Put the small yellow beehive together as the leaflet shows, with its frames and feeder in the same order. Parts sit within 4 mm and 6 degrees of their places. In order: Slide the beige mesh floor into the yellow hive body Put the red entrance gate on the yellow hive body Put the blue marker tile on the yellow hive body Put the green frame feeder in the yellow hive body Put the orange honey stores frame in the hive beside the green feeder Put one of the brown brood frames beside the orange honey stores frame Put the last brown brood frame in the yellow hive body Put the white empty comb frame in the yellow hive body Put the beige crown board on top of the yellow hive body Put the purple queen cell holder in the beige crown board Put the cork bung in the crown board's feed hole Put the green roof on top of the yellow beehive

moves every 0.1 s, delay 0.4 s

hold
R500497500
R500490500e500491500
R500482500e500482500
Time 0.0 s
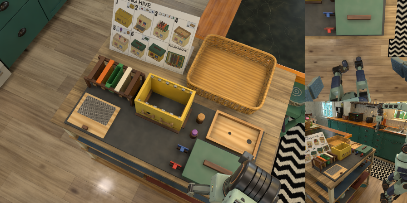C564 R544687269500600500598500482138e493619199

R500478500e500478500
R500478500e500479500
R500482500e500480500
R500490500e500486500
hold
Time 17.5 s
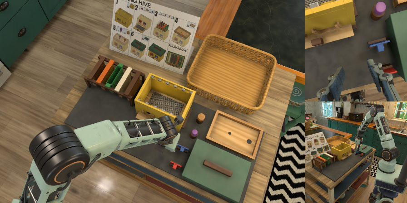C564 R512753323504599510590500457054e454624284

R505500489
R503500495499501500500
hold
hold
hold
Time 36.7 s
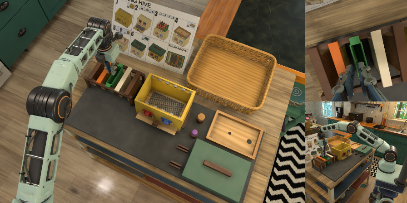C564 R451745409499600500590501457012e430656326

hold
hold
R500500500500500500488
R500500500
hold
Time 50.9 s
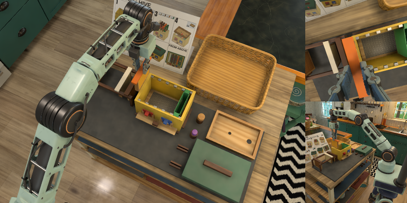C564 R490707388499600501590501457021e445642313

R534526481
R521537489
R508543496
R500541500
R498532500
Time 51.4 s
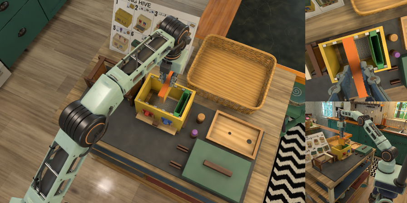C564 R513709376499600501590501457021e458646308

R499521500
R500512500
R500505500
hold
hold
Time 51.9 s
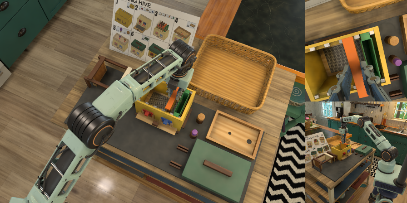C564 R520731372499600501590501457021e461649309

hold
R499501500
R499503500
R499504500
R500505500
R500505500
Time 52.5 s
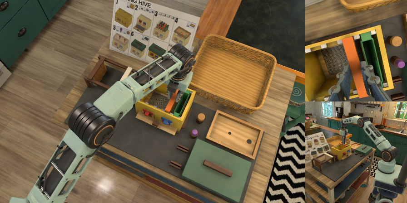C564 R520734372499600501590501457021e461650309

R500505500
R500505500
R500505500
R500504500
hold
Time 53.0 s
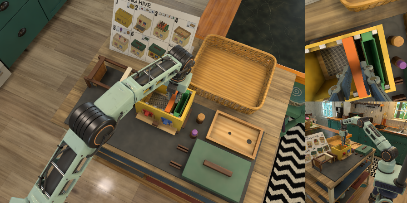C564 R520737372499600501590501457021e461650310

hold
R499501500500500500514
R499501500500500500505
hold
hold
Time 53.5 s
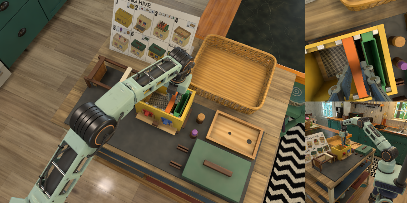C564 R520739372499600501590501457021e462651310

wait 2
R498484501
R493469504500500500503
R479468510
R465479517500500500503
R456488522e473487508
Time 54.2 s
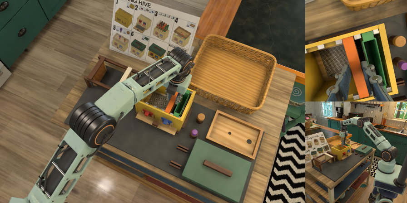C564 R520739372499600501590501457026e462651310

R454496522
R453499522
R454499523500500500505
R454500523
R453501523
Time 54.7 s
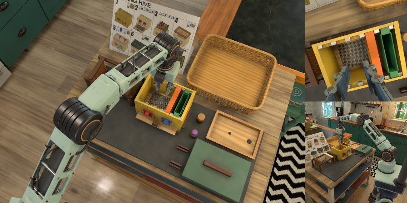C564 R506726379499600501590501457031e452644311

R452502523
R453503522500500500504
R453507523
R454510523
R455511522
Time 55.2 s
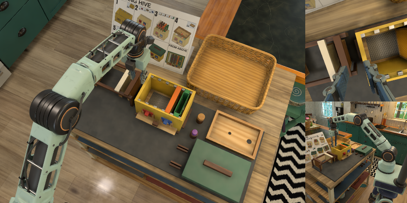C564 R480726391500600501590501457036e439641315

R454511522501500501504
R456511521
R458510520500500500500
R465509517
R472508514
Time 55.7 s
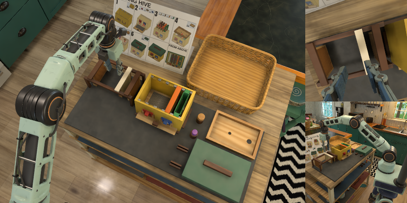C564 R454730404500600500590500457040e428645321

R482505509
R490502505
R495501503
hold
hold
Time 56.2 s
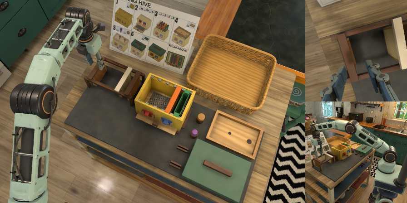C564 R435735413500600500590500456044e420654328

hold
hold
R499511497500500500490
R498522495
R498524497
